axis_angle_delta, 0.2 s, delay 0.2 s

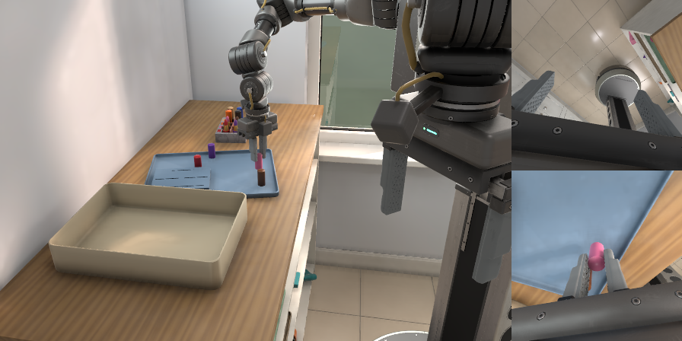R 341 -466 928, 0 0 -100, -97 -23 0, 21. L 563 393 1259, 0 0 -100, 0 -100 0, 110. Base. Camera 868 658 1519, -37 -81 -46, -90 43 -3

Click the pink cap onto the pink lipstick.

right position: -0.3 -2.1 7.7; rotation: -0.49 0.85 -0.19 0.1; gripper: 0.0
left position: 0.0 0.0 0.0
base: 0.0 0.0 0.0
